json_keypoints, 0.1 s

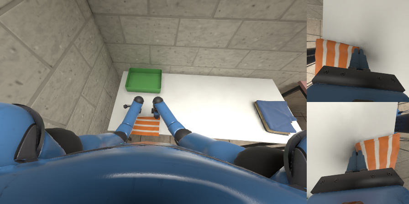R 425 5 38, -17 0 -98, -98 0 17, 5. L 426 212 38, -16 29 -94, 98 0 -17, 4. Base. Head 5 62. Camera 94 6 944, 47 4 -88, 9 -100 0
{"right": {"points": [446.2, 4.4, 156.6, 437.3, 4.7, 36.3, 413.1, 4.8, 40.6]}, "left": {"points": [445.4, 176.4, 150.8, 437.4, 211.5, 35.7, 414.0, 211.6, 39.8]}, "base": [0.0, 0.0, 0.000], "head": [0.086, 1.082]}

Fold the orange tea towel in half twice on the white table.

{"right": {"points": [446.1, 4.3, 156.8, 437.9, 4.3, 36.4, 412.3, 4.4, 40.9]}, "left": {"points": [445.1, 176.5, 150.5, 435.2, 211.9, 35.9, 415.5, 212.0, 39.3]}, "base": [29.9, 0.0, 0.000]}
